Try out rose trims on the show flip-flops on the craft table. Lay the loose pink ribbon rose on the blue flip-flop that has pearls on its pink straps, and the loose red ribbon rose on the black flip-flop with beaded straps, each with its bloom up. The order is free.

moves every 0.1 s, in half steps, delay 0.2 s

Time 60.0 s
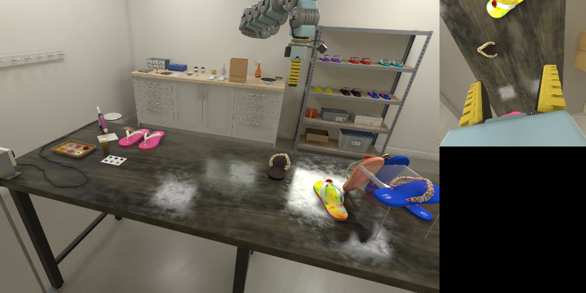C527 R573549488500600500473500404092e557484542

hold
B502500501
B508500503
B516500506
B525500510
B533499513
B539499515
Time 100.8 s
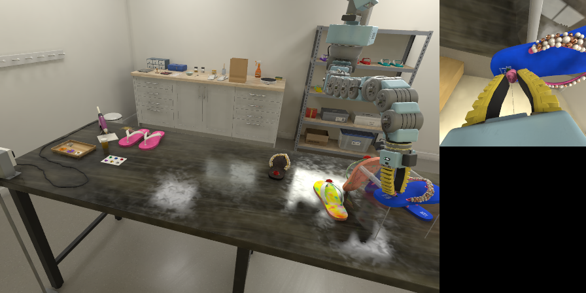C527 R640613402508596474596500529017e639552477

R500506500500500500520
hold
hold
hold
hold
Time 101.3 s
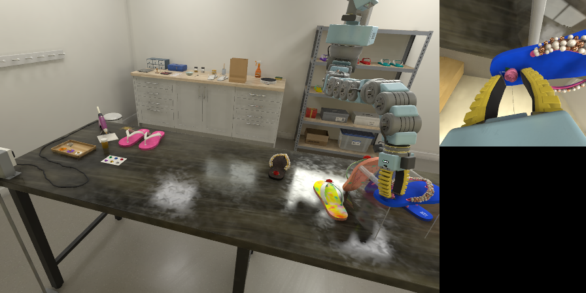C527 R640615402508596473596500529035e639553477

hold
R500488500
R501472502500500500503
R501456504
R501444509500500500523
R503432515
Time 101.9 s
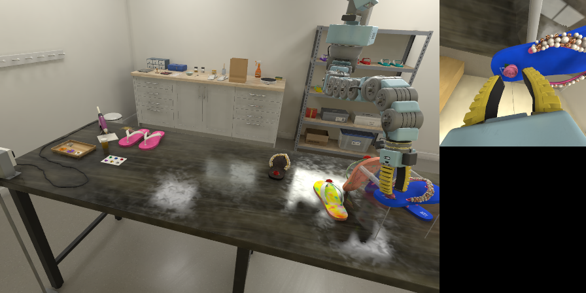C527 R640611403508596474596500529039e639551477

R504428522502498499518
R503440525
R503454525
R504472522e480454524
R504484512
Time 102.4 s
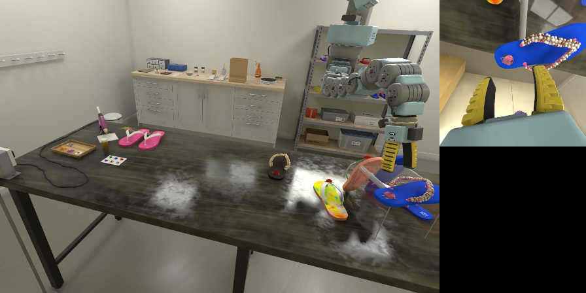C527 R641593408508596473596500529070e637547480

R497490510
hold
hold
R498500501
hold
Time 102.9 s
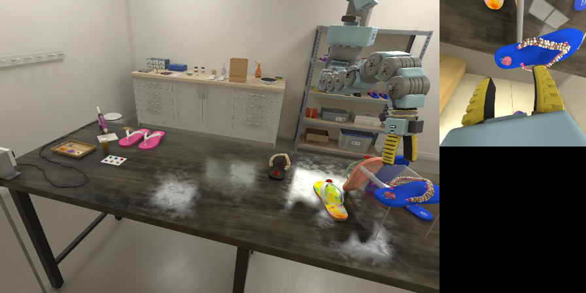C527 R642590411508596474596500530070e635541483

hold
hold
hold
hold
hold
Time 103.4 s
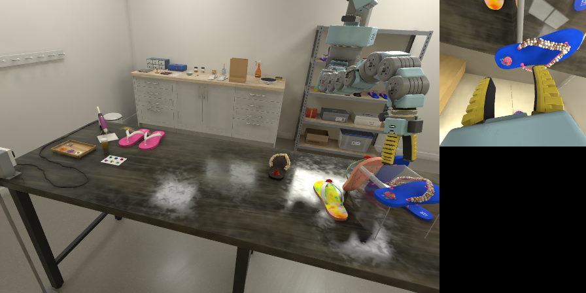C527 R642590411509596474596500530070e635541483

hold
hold
